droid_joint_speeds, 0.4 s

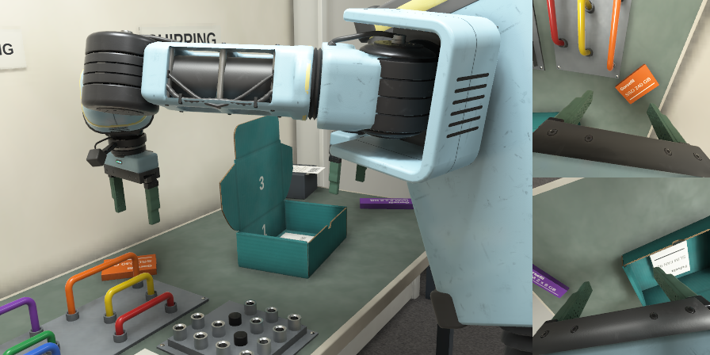R joints 127 32 -120 118 87 -64 75, 426 -130 933, 10 1 -99, -17 99 0, 108. L joints 118 44 -111 78 100 -72 -50, 583 318 941, 5 -5 -100, 99 13 4, 95. Torso joints 458. Base. Camera -334 796 1265, 72 -64 -26, -67 -74 -4

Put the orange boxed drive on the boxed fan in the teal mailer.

[0.07, 0.80, -0.18, 0.44, -0.44, -0.05, 0.13, 0.02, -0.42, -0.53, 0.07, -1.07, 0.08, -0.02, -1.91, 0.14, 0.007, 0.000, 0.000, 0.000]
